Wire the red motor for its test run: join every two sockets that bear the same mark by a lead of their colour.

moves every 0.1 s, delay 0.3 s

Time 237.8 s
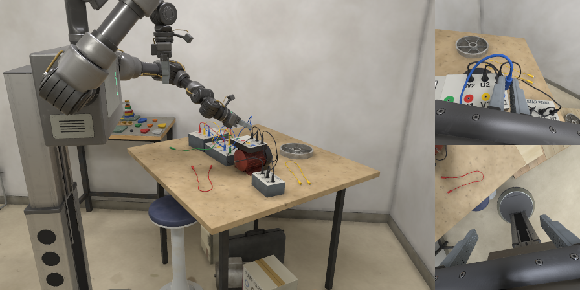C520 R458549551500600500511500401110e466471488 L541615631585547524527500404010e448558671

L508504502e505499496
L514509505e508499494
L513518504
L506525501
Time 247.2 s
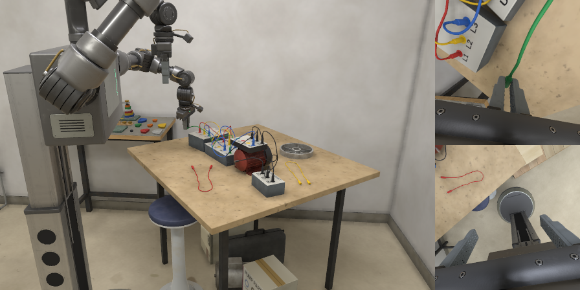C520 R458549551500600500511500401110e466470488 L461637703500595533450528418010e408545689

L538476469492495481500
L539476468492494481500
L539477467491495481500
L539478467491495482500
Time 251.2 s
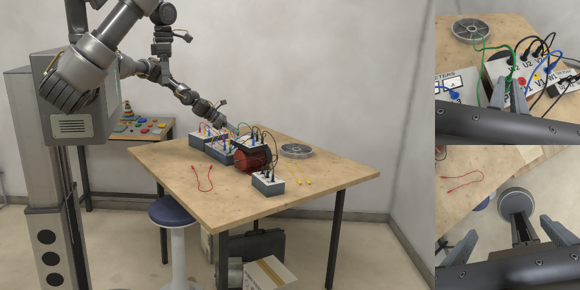C520 R458549551500600500511500401110e466471488 L528630658582557498498500400010e423557684

L499519500
L500518500
hold
hold
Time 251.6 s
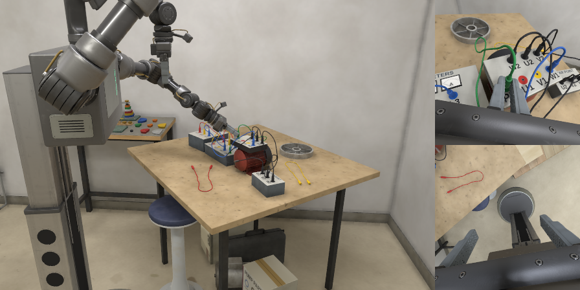C520 R457549551500600500511500401110e466471488 L528633658583556498498500400010e423559684

hold
L500507500
L500501500500501504515
L500499500
hold
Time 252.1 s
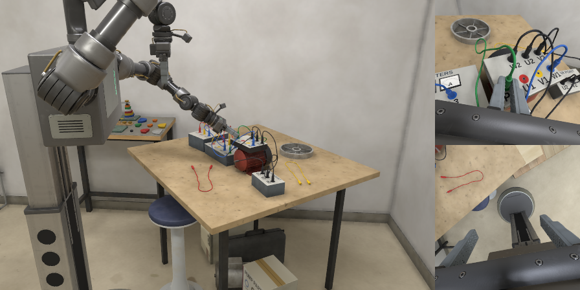C520 R457549551500600500511500401110e466471488 L528634658584554499498500400010e424560683

hold
L497496499
L489485499500499501500
L480471501500498502500
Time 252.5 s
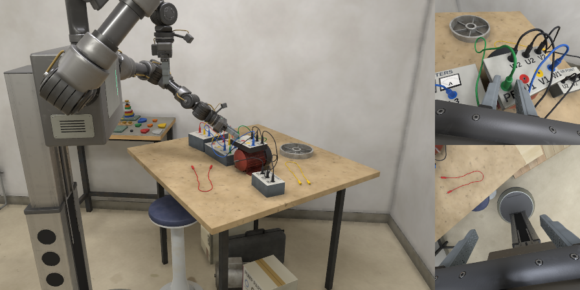C520 R458549552500600500510500401110e466471488 L529634658582557498498500400025e424559684

L472459503499495504500
L468454504498493507503
L465455506497489510500
L463459508497487512500
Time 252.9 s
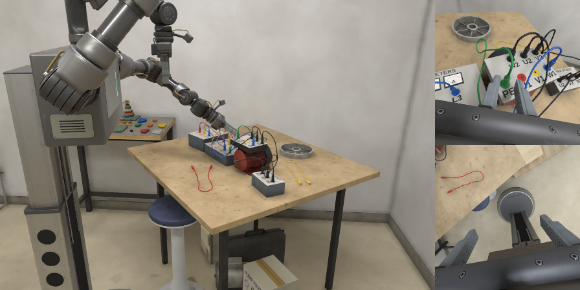C520 R458549551500600500510500401110e466471488 L525629658581558499499500400025e419556686

L461467511498485513500
L460473513498484513500
L456478516498482513500
L455482516499482512500
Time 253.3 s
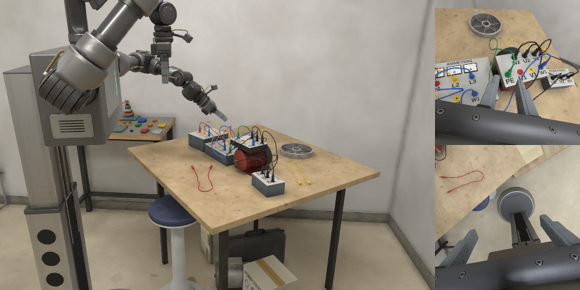C520 R458549551500600500511500401110e466471488 L511612660574567507512497401028e409546689

L458487514499484510500
L466491511500488508500e499490499
L480495507500492505500
L492498503
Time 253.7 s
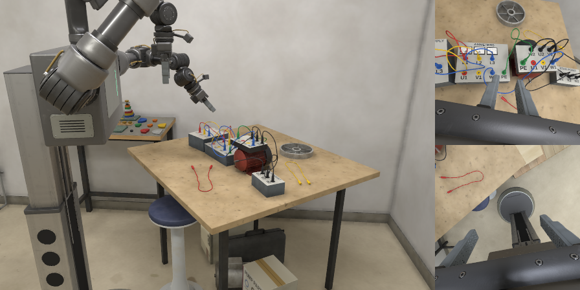C520 R458549551500600500511500401110e466471488 L495602665560578519533498406028e406541690

hold
L500501500500500501500
hold
B500500496
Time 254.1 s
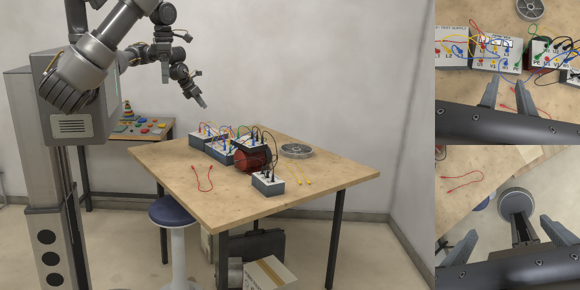C520 R458549551500600500511500401110e466471488 L486600668552582526544500410028e405538690

B500500485
B500500469
R501500498 L502500498 B500500453
L503499496 B500500440
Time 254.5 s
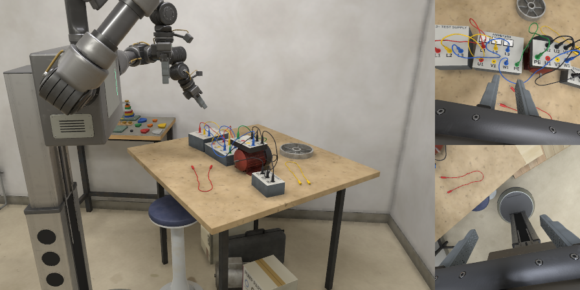C520 R458549551500600500510500401110e466471488 L486600668551582525544500410028e406538690

B500500430
B500500426
B500500427
L499500500 B500500429
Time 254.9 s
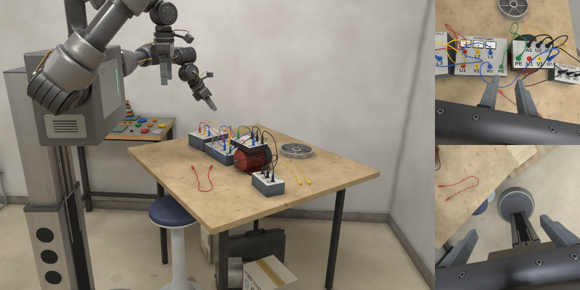C520 R460549542500600500498500400110e460471478 L502600654554582519533500406028e425538686

R499500500 B500500437
B500500448
L500500501 B500500464
L499500502 B500500480
